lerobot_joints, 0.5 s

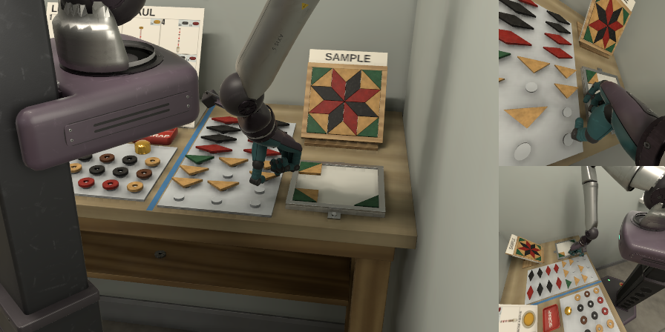R joints 24 74 22 125 6 -48 -37, 393 37 28, -7 -2 -100, 99 15 -7, 21, tips 17 22 106, 17 72 107, 6 43 74, -10 41 66, -22 39 59. Torso joints 899. Base. Camera -315 -735 608, 57 68 -46, 76 -65 0
{"j1.pos": 24.2, "j2.pos": 74.3, "j3.pos": 21.6, "j4.pos": 125.5, "j5.pos": 5.6, "j6.pos": -47.9, "j7.pos": -37.1, "grip.pos": 22, "thumb_x.pos": 16.7, "thumb_y.pos": 21.8, "thumb_z.pos": 106.3, "index_x.pos": 16.6, "index_y.pos": 72.1, "index_z.pos": 107.4, "middle_x.pos": 6.2, "middle_y.pos": 43.2, "middle_z.pos": 74.0, "ring_x.pos": -9.6, "ring_y.pos": 40.6, "ring_z.pos": 65.7, "little_x.pos": -21.6, "little_y.pos": 39.4, "little_z.pos": 59.5, "t1.pos": 899.3, "forward.pos": 0.0, "left.pos": 0.0, "turn_left.pos": 0.0}

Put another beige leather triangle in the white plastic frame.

{"j1.pos": 13.6, "j2.pos": 81.2, "j3.pos": 21.1, "j4.pos": 131.8, "j5.pos": -9.2, "j6.pos": -55.2, "j7.pos": -47.3, "grip.pos": 22, "thumb_x.pos": 16.7, "thumb_y.pos": 21.9, "thumb_z.pos": 106.2, "index_x.pos": 16.0, "index_y.pos": 72.1, "index_z.pos": 107.3, "middle_x.pos": 6.2, "middle_y.pos": 43.2, "middle_z.pos": 73.5, "ring_x.pos": -9.6, "ring_y.pos": 40.8, "ring_z.pos": 65.0, "little_x.pos": -21.2, "little_y.pos": 39.5, "little_z.pos": 58.9, "t1.pos": 900.3, "forward.pos": -0.1, "left.pos": 0.0, "turn_left.pos": 0.0}
